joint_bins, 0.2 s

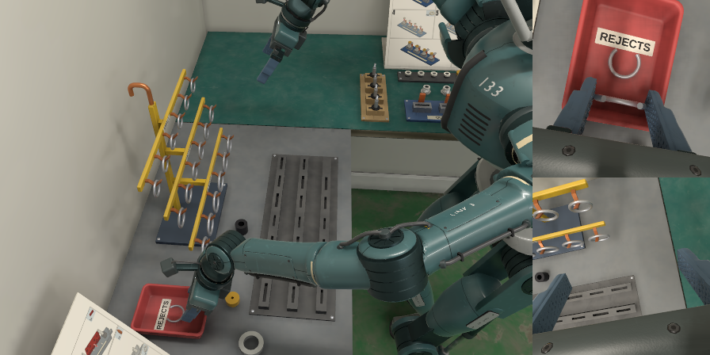R joints 121 52 -111 111 -98 72 -116, 524 -234 296, 50 -3 -87, -7 -100 0, 110. L joints 88 32 -117 62 -93 41 -147, 666 262 57, 45 -4 -89, -7 -100 1, 51. Torso joints 413. Base. Camera 459 794 969, 5 -70 -72, -100 -4 -4

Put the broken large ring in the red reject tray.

128 128 128 128 128 128 128 255 121 123 130 117 132 125 121 105 128 128 128 128
